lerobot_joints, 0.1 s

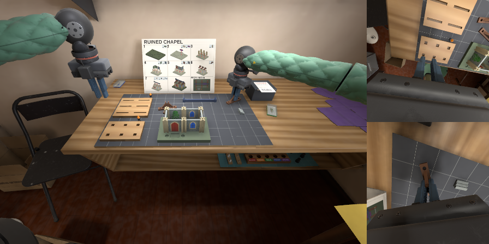R joints 93 30 -93 85 -88 88 -78, 882 -90 40, 0 0 -100, -73 -68 0, 8. L joints 129 78 -113 128 105 -97 62, 555 419 182, 0 0 -100, 22 -97 0, 16. Torso joints 515. Camera 145 22 463, 74 17 -65, 22 -98 0
{"right_j1.pos": 92.9, "right_j2.pos": 29.9, "right_j3.pos": -93.1, "right_j4.pos": 85.2, "right_j5.pos": -87.8, "right_j6.pos": 88.3, "right_j7.pos": -78.0, "right_grip.pos": 7, "left_j1.pos": 128.8, "left_j2.pos": 78.3, "left_j3.pos": -113.1, "left_j4.pos": 127.6, "left_j5.pos": 104.8, "left_j6.pos": -96.9, "left_j7.pos": 61.5, "left_grip.pos": 14, "t1.pos": 515.3}

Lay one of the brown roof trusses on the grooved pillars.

{"right_j1.pos": 94.3, "right_j2.pos": 30.2, "right_j3.pos": -92.2, "right_j4.pos": 88.0, "right_j5.pos": -86.7, "right_j6.pos": 90.0, "right_j7.pos": -81.3, "right_grip.pos": 0, "left_j1.pos": 128.8, "left_j2.pos": 78.3, "left_j3.pos": -113.1, "left_j4.pos": 127.6, "left_j5.pos": 104.8, "left_j6.pos": -96.9, "left_j7.pos": 61.5, "left_grip.pos": 14, "t1.pos": 515.4}
